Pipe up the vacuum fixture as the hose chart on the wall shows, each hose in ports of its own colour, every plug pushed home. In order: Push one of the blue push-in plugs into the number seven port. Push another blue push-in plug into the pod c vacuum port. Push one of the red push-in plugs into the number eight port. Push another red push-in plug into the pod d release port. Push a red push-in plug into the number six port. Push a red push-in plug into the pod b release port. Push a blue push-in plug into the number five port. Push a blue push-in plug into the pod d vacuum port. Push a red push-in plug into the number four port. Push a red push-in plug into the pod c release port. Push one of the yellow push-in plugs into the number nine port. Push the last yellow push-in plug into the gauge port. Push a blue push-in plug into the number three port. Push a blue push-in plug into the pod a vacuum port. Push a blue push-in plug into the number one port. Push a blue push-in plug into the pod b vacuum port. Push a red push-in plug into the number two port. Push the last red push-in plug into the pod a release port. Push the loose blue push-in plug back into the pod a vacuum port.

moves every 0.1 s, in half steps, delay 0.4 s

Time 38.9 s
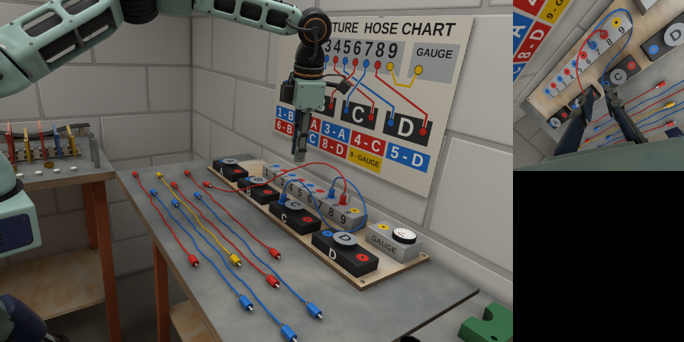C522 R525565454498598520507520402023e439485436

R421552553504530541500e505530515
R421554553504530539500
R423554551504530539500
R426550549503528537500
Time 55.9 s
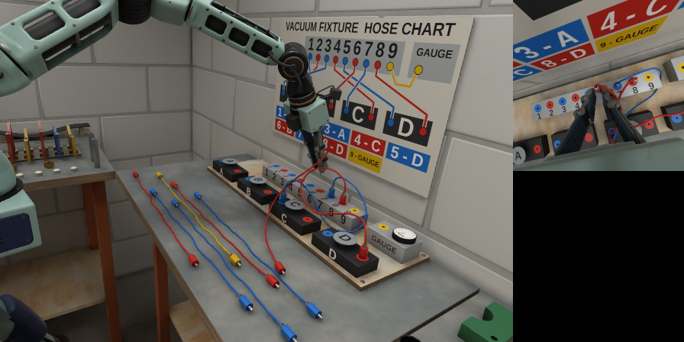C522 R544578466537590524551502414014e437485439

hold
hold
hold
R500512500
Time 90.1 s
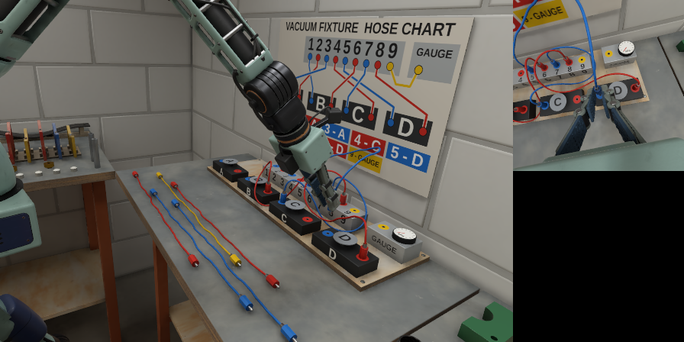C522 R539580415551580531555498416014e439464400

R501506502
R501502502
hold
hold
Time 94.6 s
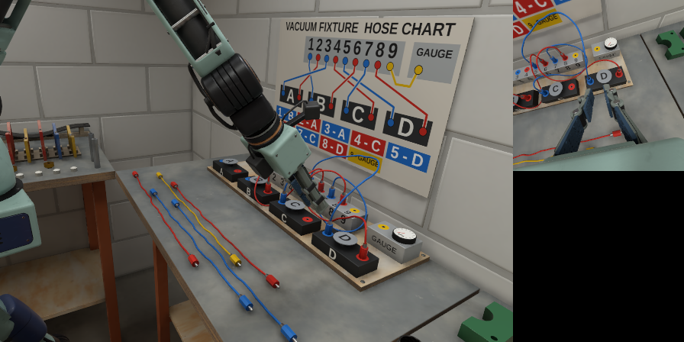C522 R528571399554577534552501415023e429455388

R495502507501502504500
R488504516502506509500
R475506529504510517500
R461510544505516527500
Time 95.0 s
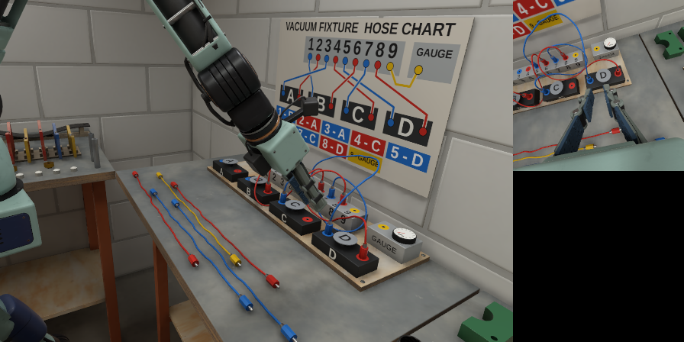C522 R527570398554577534553501415023e428455388

R451514556506520534500
R446516563507522539500
R444516564510524542500
R443518565510524542500
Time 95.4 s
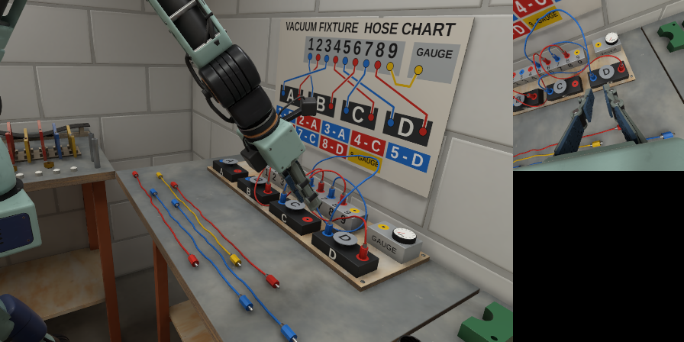C522 R524571402550580534549506413023e427454390

R443520565510524542500
R443518565510524542500
R442520564508524543500
R443520563510524542500
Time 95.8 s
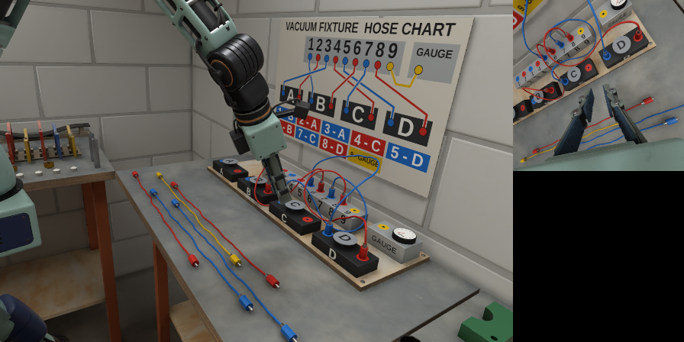C522 R513574415531590532530523407023e425454400

R443520563510524542500e520524533
R443520563510522542500e523528533
R442520564510522542500
R443520563511524540500
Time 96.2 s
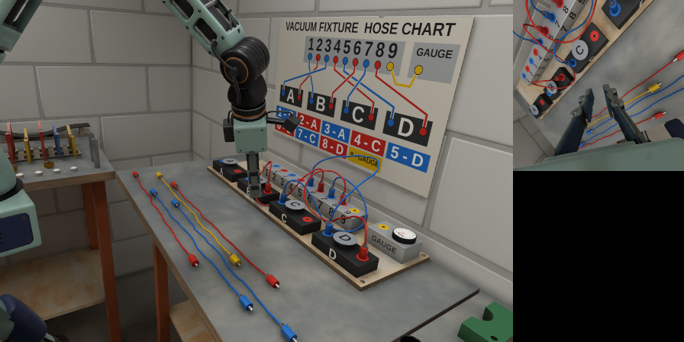C522 R500578429507594534503534406023e426457408

R440522562511524543500
R443522563510524542500
R443522563510524542500
R440522562510524542500
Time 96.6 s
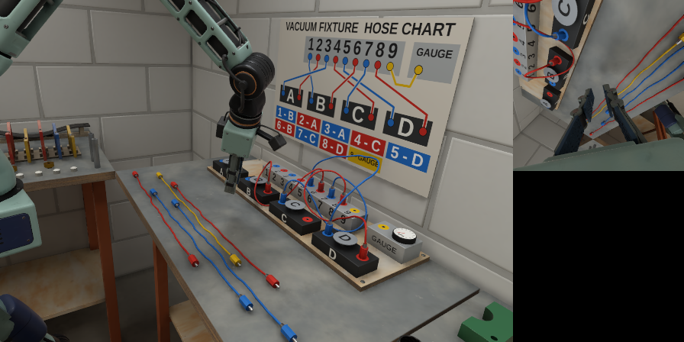C522 R487582443485590541475536410023e431462414

R441522560511524540500
R441524560511524540500
R441524560510524542500e526540520
R439524561509522540500
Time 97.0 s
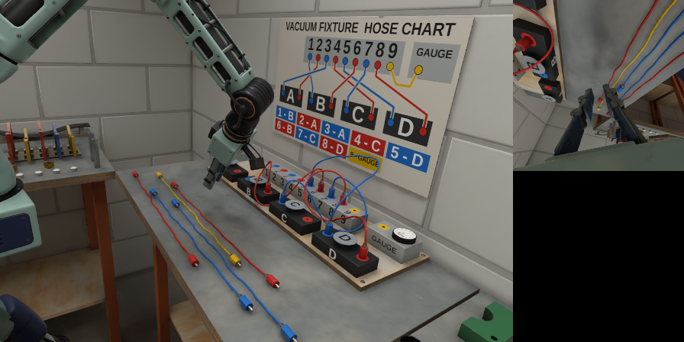C522 R474587457466579551448530420023e437469418

R442522558509520535500
R451518548508518527500
R462514536504512520500
R476510524502506511500
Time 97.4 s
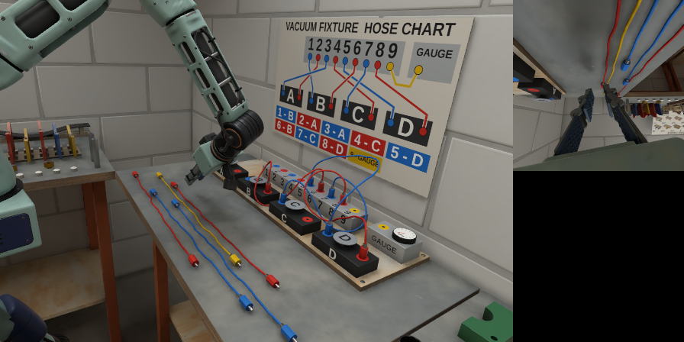C522 R461592470455562564427515433023e443477422

R486506512
hold
hold
R498506504
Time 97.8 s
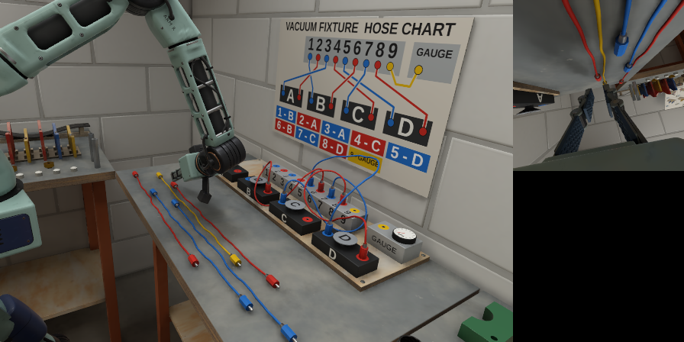C522 R450596481451548573417501444023e446484425

R494512508
R489520512
R489526515
R492524512
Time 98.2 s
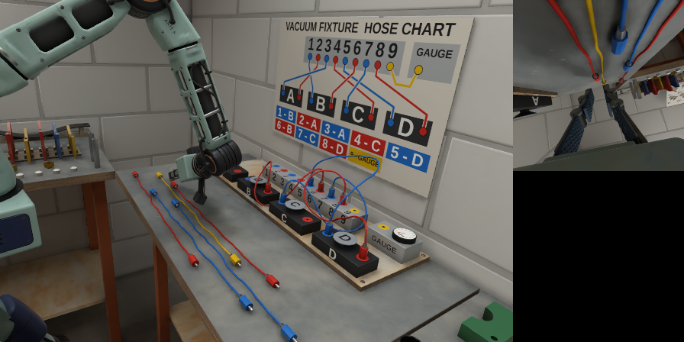C522 R448597483451547573417499444023e447484426

R495520507
R497514503
R500508503
R501504502
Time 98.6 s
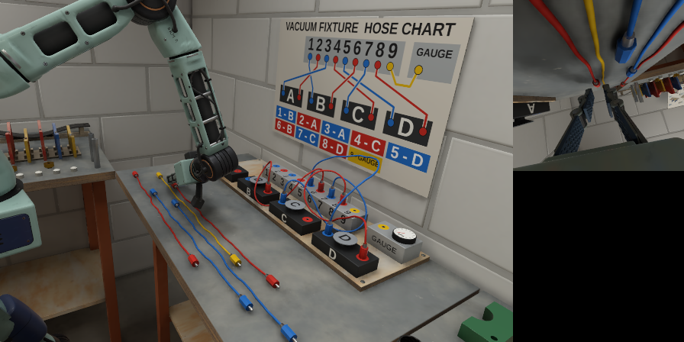C522 R446602486450547573417499444023e448487428

hold
hold
R500502500500502500476
hold
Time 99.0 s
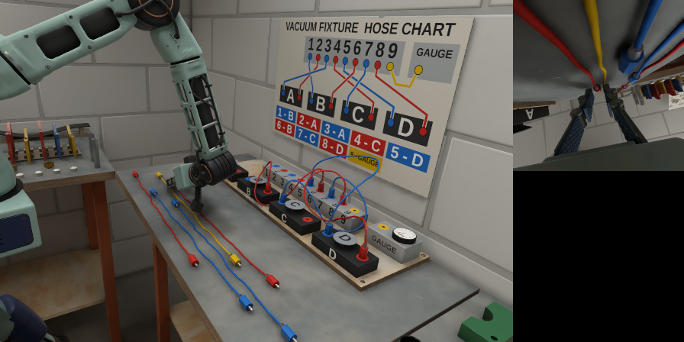C522 R446604486450547573417500444023e449490429

hold
R501502502
hold
hold
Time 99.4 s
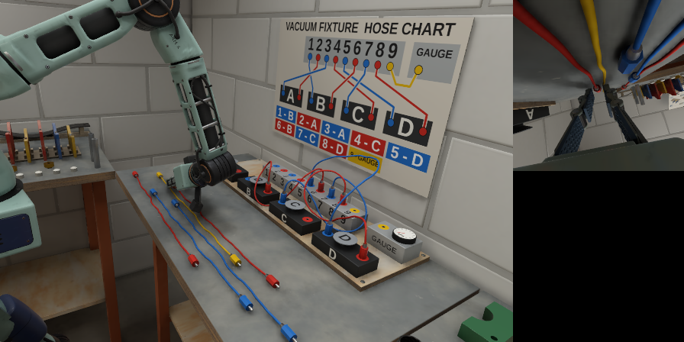C522 R446604486451546574417499445020e449490429

hold
hold
R503494497500500497500
R506484495500498497500
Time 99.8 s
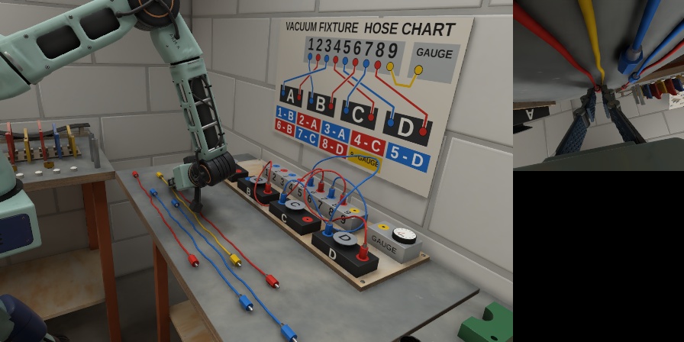C522 R446604486451547574417499445014e449490429

R511466491499494493500
R518452490497488484500e469454498
R532448491495482476500e459448501
R549448495492478470500
R567450498491474465500
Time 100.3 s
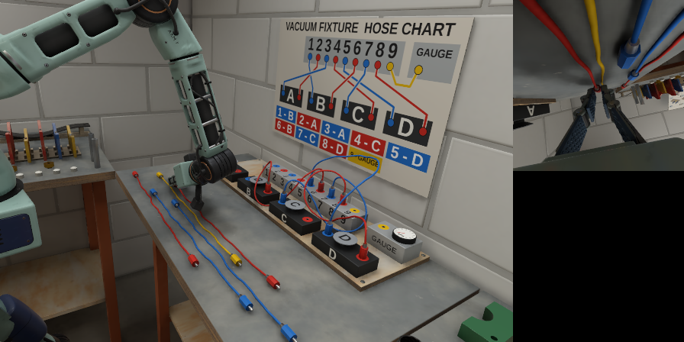C522 R447602486451547573417501444014e448488428

R575456501491472463500
R579458503491472460500
R579460503491472460500
R578460504491472460500
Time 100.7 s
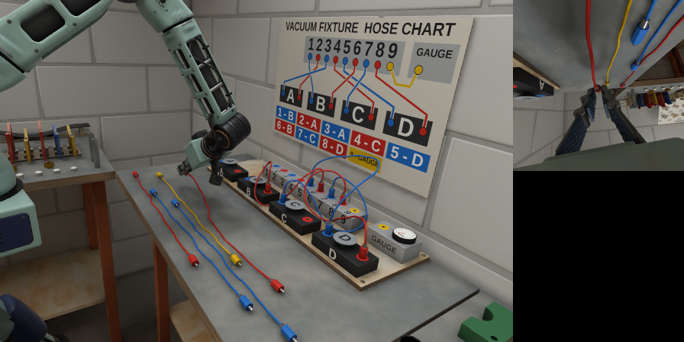C522 R455591484452560564427514433014e440478427

R579462503491472460500
R574462502491472460500
R574462502491472460500
R576462503493472458500
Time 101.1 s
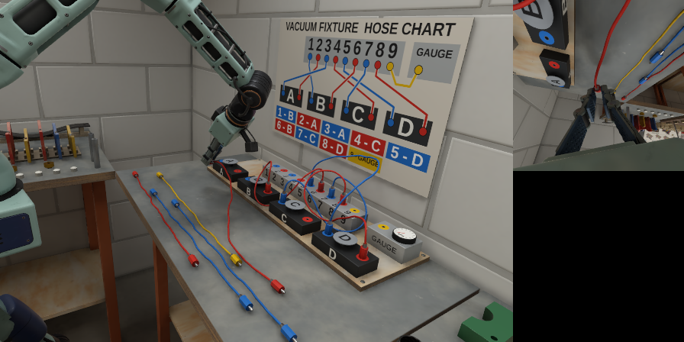C522 R473581484460578549450527417014e435473428

R575464501493472458500
R575466501490472458500
R572472501490472458500
R569486501491474460500
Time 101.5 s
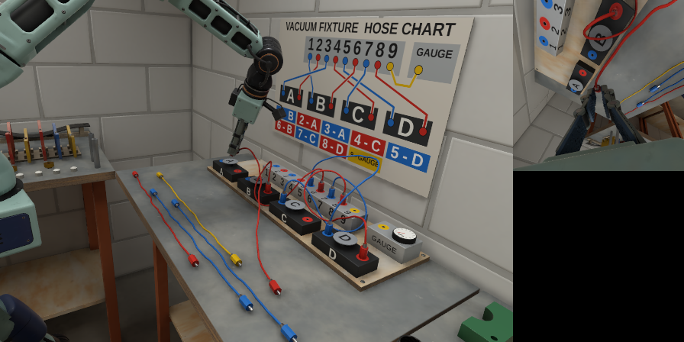C522 R490573485477590537479532408014e432472430

R570500498493474461500
R567516498493474461500
R567530498491472460500e494510518
R564540497491474460500
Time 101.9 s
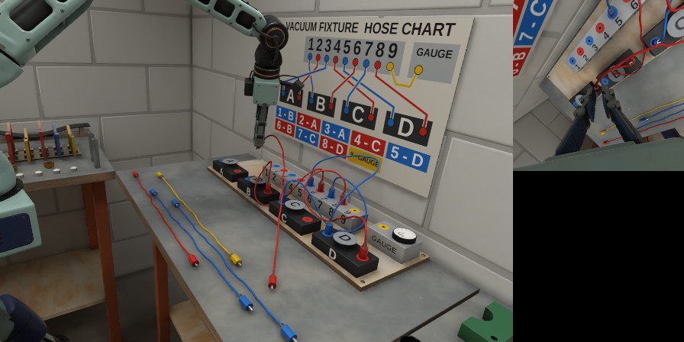C522 R506566485499596527510527404014e430472432

R561544497493476461500
R553544497494478468500
R543542495495484476500
R527538498497490484500
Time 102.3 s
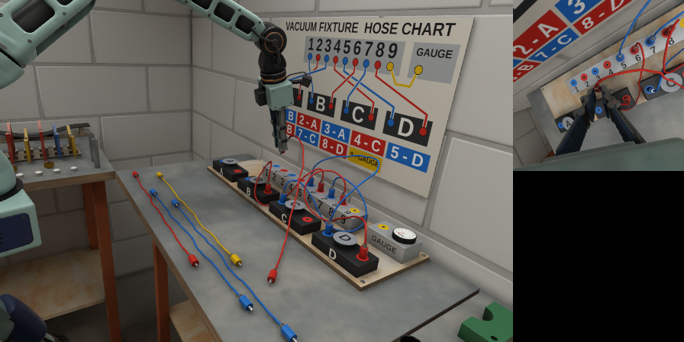C522 R521570484522595524536515408014e430474435

R514534498499496493500
R506526498500500497500
R502518499
R500508500500500500500
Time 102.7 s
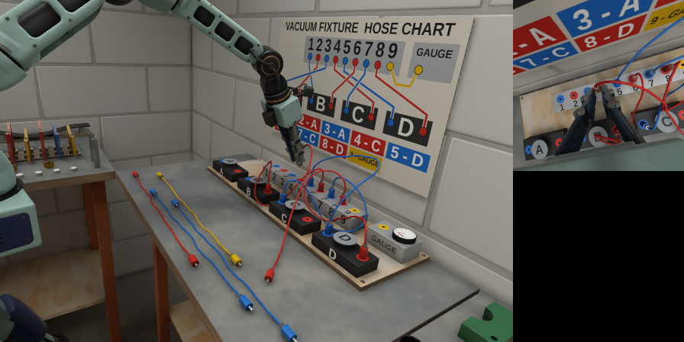C522 R532579484538589524551501414014e432478436

R500502500
hold
hold
R498510501
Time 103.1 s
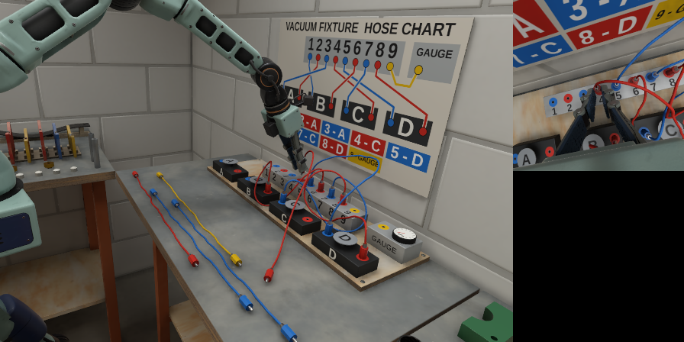C522 R533584483540589524552500414014e434480437

R498522501
R498524501
R498520501
R496520501500498503500
R496526501497498505500
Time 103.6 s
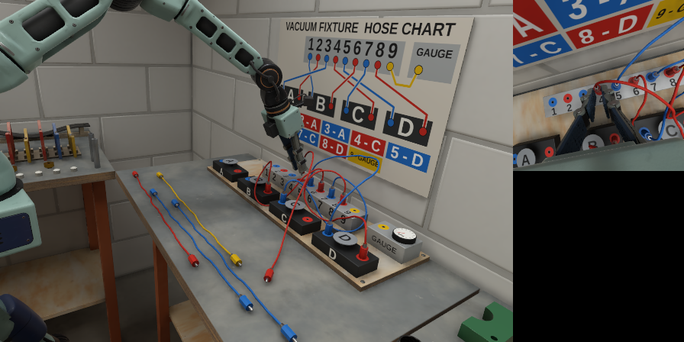C522 R533585483540589524552500415014e434481437

R494532502
R494538502498500507500
R493536501
R493526501
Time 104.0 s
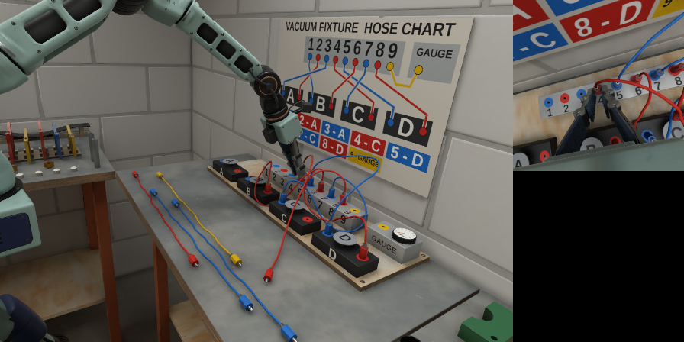C522 R533589483540588524552500415014e436482437

R494516502498500504500
R496506501
R497500500498500501500
R497496500500500500500
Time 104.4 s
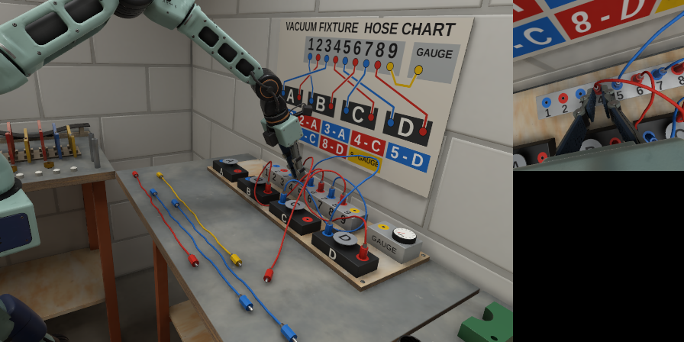C522 R533591484539589524552500415014e437484438

R499494498
hold
hold
R499498498
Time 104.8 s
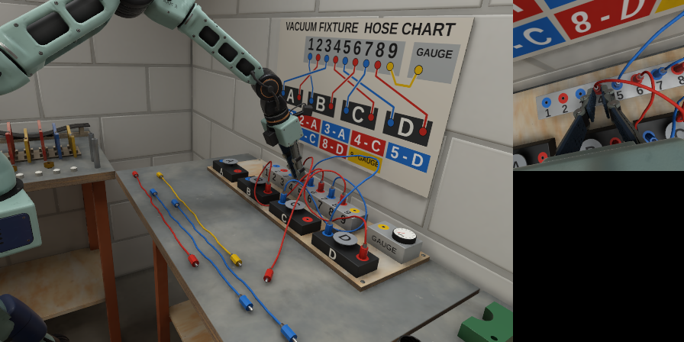C522 R533591484539589524552500414014e436483438

hold
hold
hold
R500500500
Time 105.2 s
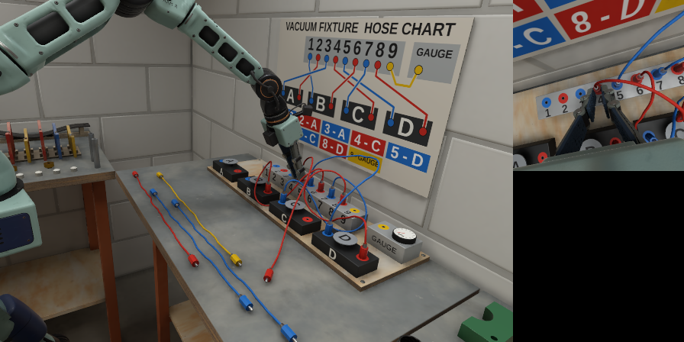C522 R533591484539589524552500415014e436483438

hold
hold
hold
R500500500500500500510
R500500500500500500509
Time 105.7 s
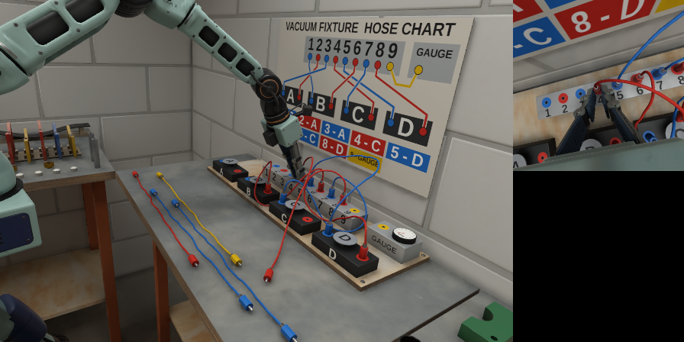C522 R533591484539589524552500415014e436483437

hold
hold
R499498498
R496490498
R492480497
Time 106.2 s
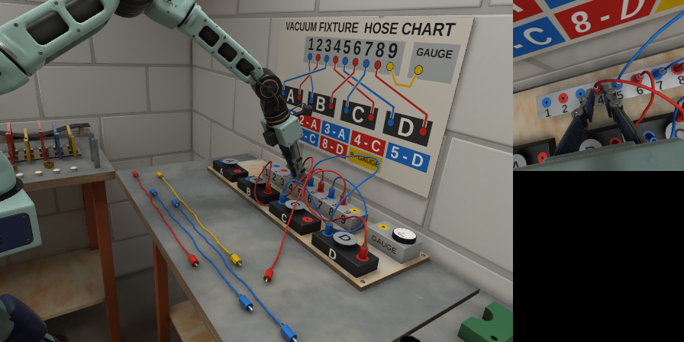C522 R533591484539589524552500415024e436483438

R485464492497498500500
R478448487494496502500
R470428484489494509500
R465416478482490516500
